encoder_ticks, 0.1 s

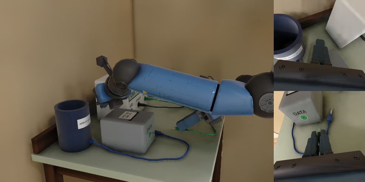R joints -46 -8 103 145 49 56, 472 54 55, 80 22 -55, 14 -97 -18, 10. L joints 1 23 79 37 -62 133, 713 114 127, 63 -51 -59, -63 -77 0, 0. Torso joints 685. Base. Camera 310 821 421, 36 -88 -31, -93 -36 -4
1523,1960,3224,3702,2606,2680,10,2065,2308,2949,2468,1348,3565,0,685,0,0,2048

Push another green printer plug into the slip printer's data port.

1492,2028,3146,3660,2614,2817,0,2064,2307,2950,2468,1348,3565,0,685,0,0,2048
